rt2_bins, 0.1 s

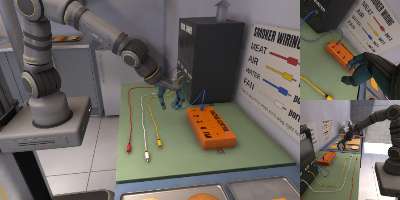R 503 -132 129, 1 0 -100, 100 -5 1, 26, tips 13 20 105, 20 59 105, 6 59 105. Base. Camera 378 -700 456, 9 88 -46, 99 -11 -3

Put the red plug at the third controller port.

0 111 122 122 128 128 126 171 128 128 128 128 128 128 128 128 128 128 128 128
